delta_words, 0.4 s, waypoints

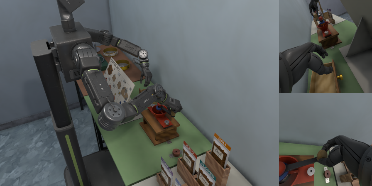R 149 830 1012, 5 96 26, 100 -2 -9, 25, tips 13 19 104, 21 56 105, 9 56 105, -9 36 47, -18 35 42. L -15 899 1401, -28 94 -19, -54 1 84, 38, tips 13 -14 104, 20 -64 105, 5 -65 105, -8 -34 55, -18 -33 50. Base. Camera 1058, -3 57 82, 100 5 0

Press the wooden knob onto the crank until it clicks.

R left 2 down 12 away 2 tipleft 1 close 15t503535485i496483493m495482492r500500500l501499501 L right 1 down 1 away 1 tipaway 0 open 1t499500501m500499500r500500500l500500500 B500500500
